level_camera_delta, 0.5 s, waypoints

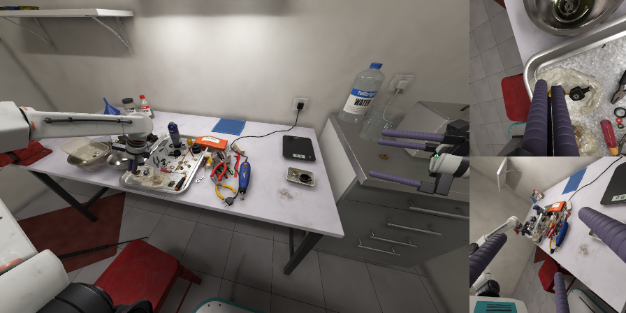R 391 260 328, -74 24 62, 66 13 74, 116. L -458 504 493, -44 90 -8, 30 23 93, 9. Camera 1313, 0 65 76, 100 0 0

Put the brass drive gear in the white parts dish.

R499500500 L512499502504505478496
